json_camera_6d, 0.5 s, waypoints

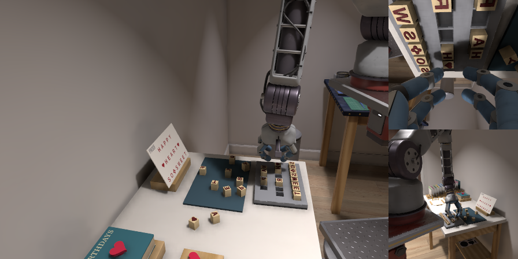R 256 74 854, 18 59 79, -97 -3 24, 26, tips 18 -21 146, 18 22 146, -18 20 147, -18 -20 146. Base. Camera 491, -6 -91 -40
{"arm": {"position": [0.256, 0.074, 0.854], "rotation": [-0.167, 0.808, -0.565, -0.969, -0.030, 0.244], "gripper": 0.026, "thumb": [0.018, -0.021, 0.146], "index": [0.018, 0.022, 0.146], "middle": [-0.018, 0.020, 0.147], "ring": [-0.018, -0.020, 0.146]}, "base": [0.000, 0.000, 0.000]}

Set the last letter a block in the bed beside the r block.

{"arm": {"position": [0.199, 0.095, 0.787], "rotation": [-0.715, 0.676, -0.180, -0.498, -0.311, 0.810], "gripper": 0.026, "thumb": [0.018, -0.022, 0.147], "index": [0.018, 0.021, 0.146], "middle": [-0.018, 0.020, 0.147], "ring": [-0.018, -0.020, 0.147]}, "base": [-0.001, 0.000, 0.000]}
